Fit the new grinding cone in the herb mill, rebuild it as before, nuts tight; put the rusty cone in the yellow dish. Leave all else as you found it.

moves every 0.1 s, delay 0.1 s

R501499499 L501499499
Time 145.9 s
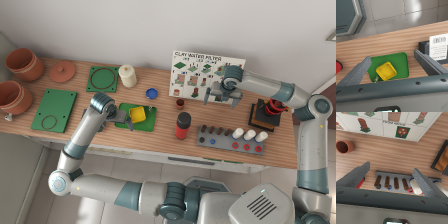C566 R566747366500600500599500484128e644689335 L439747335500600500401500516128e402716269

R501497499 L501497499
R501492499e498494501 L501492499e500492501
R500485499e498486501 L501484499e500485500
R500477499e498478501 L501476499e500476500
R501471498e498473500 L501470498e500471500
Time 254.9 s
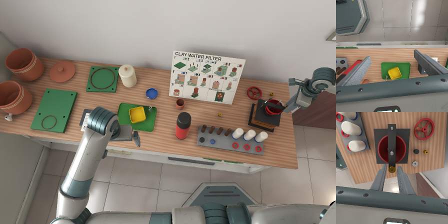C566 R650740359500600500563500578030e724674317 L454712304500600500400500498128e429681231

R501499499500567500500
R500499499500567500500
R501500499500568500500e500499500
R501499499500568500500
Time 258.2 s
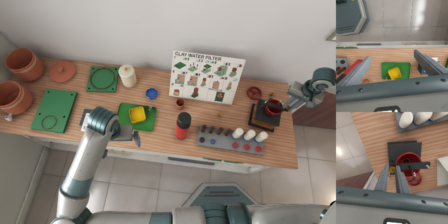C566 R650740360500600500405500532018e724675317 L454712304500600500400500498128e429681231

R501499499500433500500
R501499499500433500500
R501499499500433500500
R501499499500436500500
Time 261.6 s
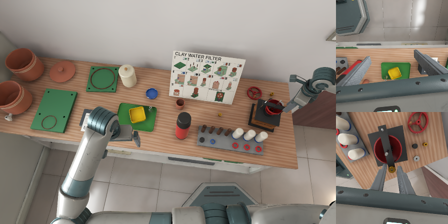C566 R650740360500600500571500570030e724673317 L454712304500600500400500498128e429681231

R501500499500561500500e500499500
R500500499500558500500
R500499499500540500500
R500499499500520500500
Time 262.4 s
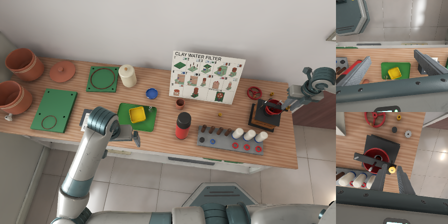C566 R650740360500600500599500485030e723673318 L454712304500600500400500498128e429681232

hold
hold
hold
R501499499500496500500
R501499499500477500500
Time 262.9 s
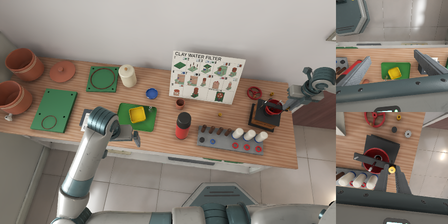C566 R650740360500600500599500485019e723673318 L454712304500600500400500498128e429681232

R501499499500456500500
R501499499500441500500e499500501
R501499499500436500500
R501499499500435500500
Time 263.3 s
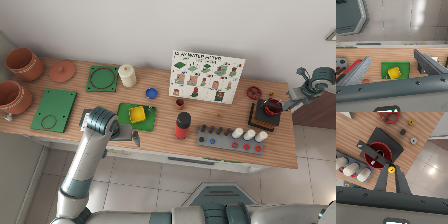C566 R650740360500600500593500537019e723673318 L454712304500600500400500498128e429681231

R501499499500435500500
R501498499500435500500e500498500
R501498499500435500500
R501498499500435500500
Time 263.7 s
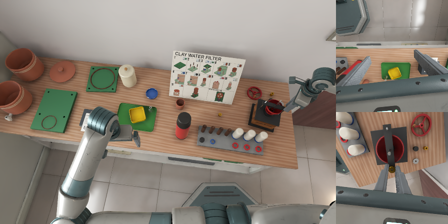C566 R650740360500600500546500589019e723674317 L454712304500600500400500498128e429681231

R501498499500434500500
R501498499500434500500
R501498499500435500500e500499500
R501498499500435500500
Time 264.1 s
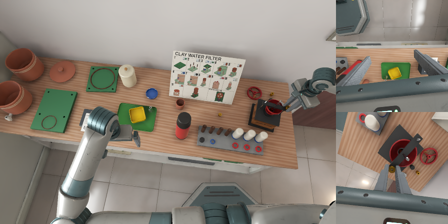C566 R650740360500600500458500591019e724674317 L454712304500600500400500498128e429681231

R501498499500435500500
R501497499499434500500
R501497499500438500500e497498502
R501497499500457500500
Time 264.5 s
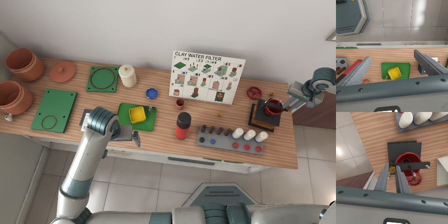C566 R650740360500600500409500542019e724675317 L454712304500600500400500498128e429681231

R501497499500479500500
hold
hold
hold
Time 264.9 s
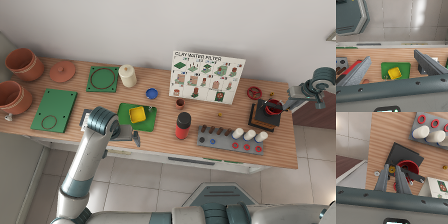C566 R650740360500600500400500505019e724674317 L454712304500600500400500498128e429681231

R501497499500482500500
R501497499500464500500
R501497499500452500500
R501497499500450500500
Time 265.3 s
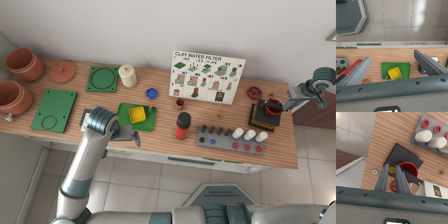C566 R650740360500600500402500478019e724675317 L454712304500600500400500498128e429681231

R501497499500449500500
R501497499500452500500e497498502
R501499498500466500500
hold
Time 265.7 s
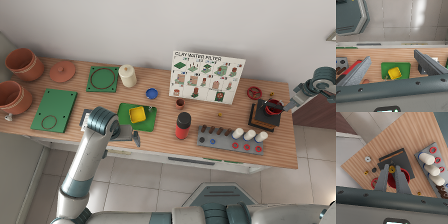C566 R650739360500600500432500427019e724674317 L454712304500600500400500498128e429681231

hold
hold
hold
R501494499
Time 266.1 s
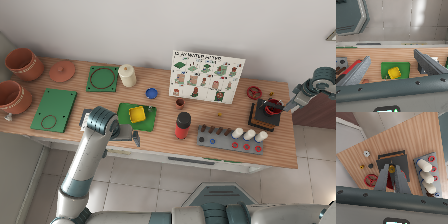C566 R650739360500600500439500421019e724674317 L454712304500600500400500498128e429681231

R501487499
R501478499
R501473498500503500500
R504474491500521500500
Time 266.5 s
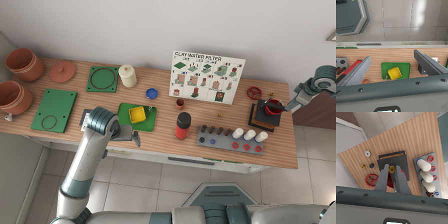C566 R650736360500600500438500421019e724673317 L454712304500600500400500498128e429681231

R508480483500540500500e508487492
R512487475500554500500e515490486
R515493472500559500500e518493483
R515497470500560500500e517495483
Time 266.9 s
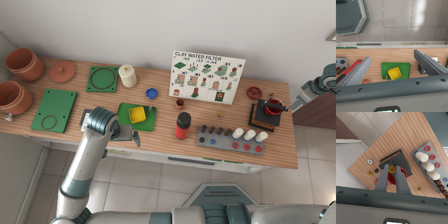C566 R652728355500600500413500451019e727668315 L454712304500600500400500498128e429681231

R515500471499561500500
R513505472499560500500
R512511474500560500500
R510518479500560500500
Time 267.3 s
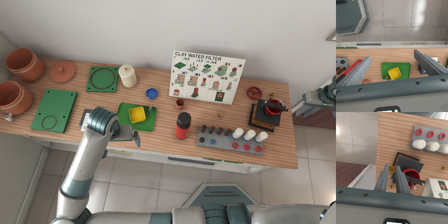C566 R657728345500600500403500524019e733667308 L454712304500600500400500498128e429681231

R508524484500561500500e510510490
R506528489500561500500e506511494
R504530492500560500500e504510496
R503531495500560500500
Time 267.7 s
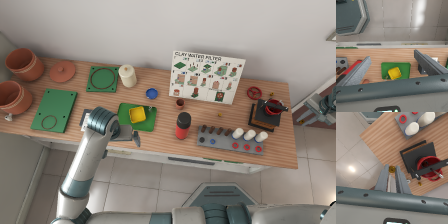C566 R660737338500600500453500588019e737671304 L454712304500600500400500498128e429681231

R502531496500560500500
R502531497500560500500
R502532497500557500500
R502536498501544500500
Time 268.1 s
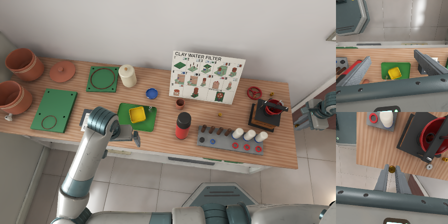C566 R660747337500600500516500599019e738676303 L454712304500600500400500498128e429681232

R501543499501527500500e498520501
R500554499501512500500
R500562499500504501500
R501557499
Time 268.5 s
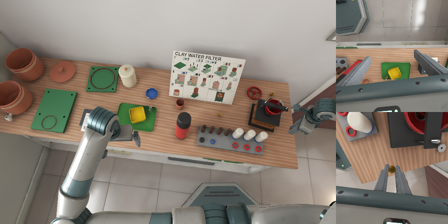C566 R660766337501600500555500584019e737686304 L454712304500600500400500498128e429681231

R501544499
R501528500501500500500
R500516499
R500507499
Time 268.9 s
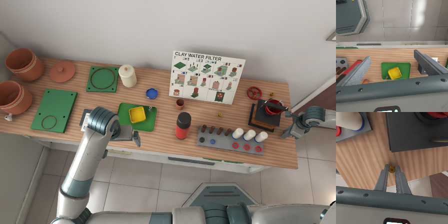C566 R661780337500600499555501583019e736692304 L454712304500600500400500498128e429681231

hold
R501500499
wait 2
R501500499500500500512
hold
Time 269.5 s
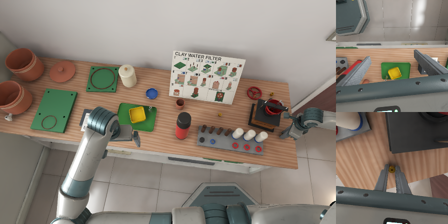C566 R661782337500600500555500583019e736693304 L454712304500600500400500498128e429681231

hold
hold
R500495499
R500488500
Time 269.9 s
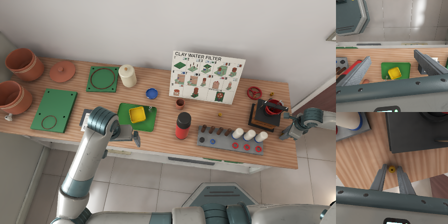C566 R661782337500600500555500583031e736693304 L454712304500600500400500498128e429681231

R500473500e503483501
R501455500
R501439499
R501428499500499500500
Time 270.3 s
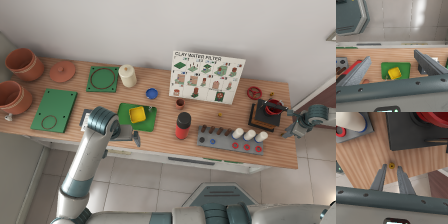C566 R661768337500600500555500583031e737686303 L454712304500600500400500498128e429681231

R500422500500497500500
R498420502500494500500
R494421506499492500500e493461508
R489422512499490500500e486460514
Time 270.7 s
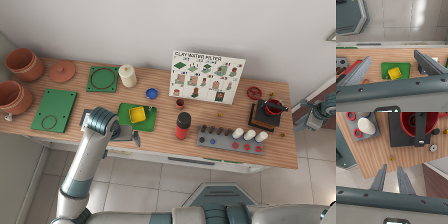C566 R660741338500600501550500586031e738673303 L454712304500600500400500498128e429681231

R478435524499490500500e473465526
R466457539500490500500e461477537
R457478549500490500503e451486544
R455493553500491500500
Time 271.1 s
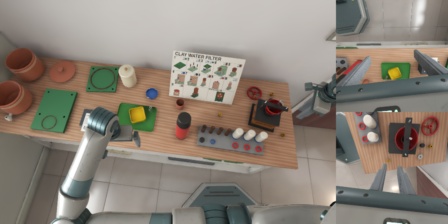C566 R649723350500600500539500592034e726663315 L454712304500600500400500498128e429681231

R462502544500492500500
R473508531501495500500
R486509517501497500500
R495506507
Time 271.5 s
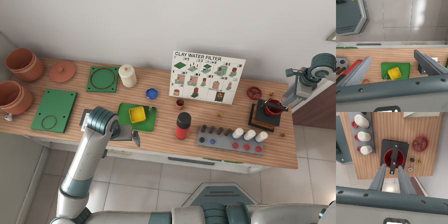C566 R638724363500600499532501595034e713663324 L454712304500600500400500498128e429681231

hold
hold
hold
R501505499
R501513499
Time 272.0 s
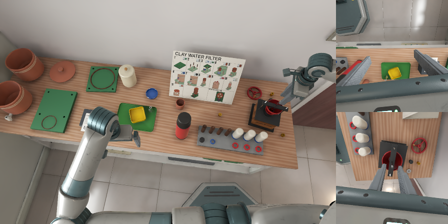C566 R637725364500600500532500595034e712664325 L454712304500600500400500498128e429681231

R501525499
R501534499
R501536499
R501533499
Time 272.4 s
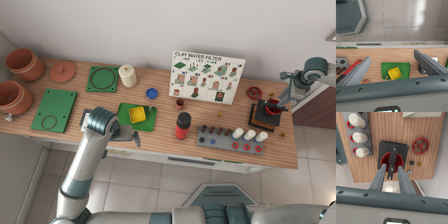C566 R637734364500600499532501595034e713670325 L454712304500600500400500498128e429681231

R501524499
R501515499e499507501
R500507499e499501501 Le500499502
hold
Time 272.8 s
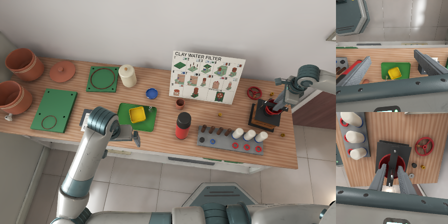C566 R637742364500600499532501595034e713674325 L454712304500600500400500498128e429681231

hold
hold
hold
R501499499500500500466
